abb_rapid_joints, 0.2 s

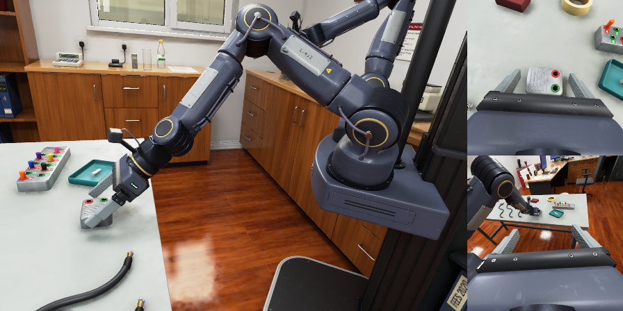R joints -8 -6 -2 131 76 39 67, 386 -50 332, 47 82 -31, 85 -52 -7, 110. L joints -11 65 -62 94 153 16 67, 582 505 30, 55 51 -66, 68 -73 0, 100. Torso joints 496. Camera 149 883 396, 30 -87 -40, -93 -36 9
T_ROB_R: MoveAbsJ [-8.2,-6.1,-2.1,131.3,75.8,39.3,67.1], vmax, fine, tool0;
T_ROB_R: g_MoveTo 110.0;
T_ROB_L: MoveAbsJ [-11.3,65.4,-62.2,93.7,152.5,16.1,67.4], vmax, fine, tool0;
T_ROB_L: g_MoveTo 100.0;
Set_torso [495.5];

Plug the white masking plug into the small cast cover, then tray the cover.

T_ROB_L: MoveAbsJ [-11.2,65.3,-62.1,93.6,152.4,16.0,67.3], vmax, fine, tool0;
T_ROB_L: g_MoveTo 60.0;
